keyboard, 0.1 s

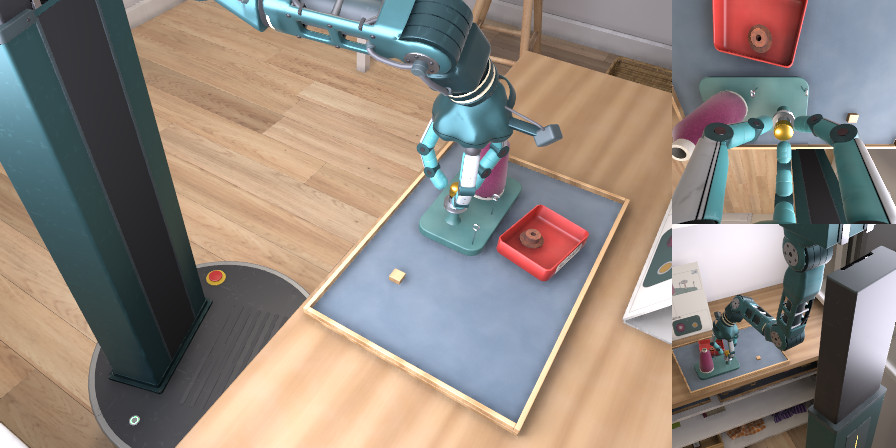R 158 516 571, 0 100 0, -90 -1 -43, 30, tips 0 -24 153, 20 11 153, -20 12 152. Base. Camera 1368, 0 72 70, 100 1 0

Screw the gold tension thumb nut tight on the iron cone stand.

> q11 z4
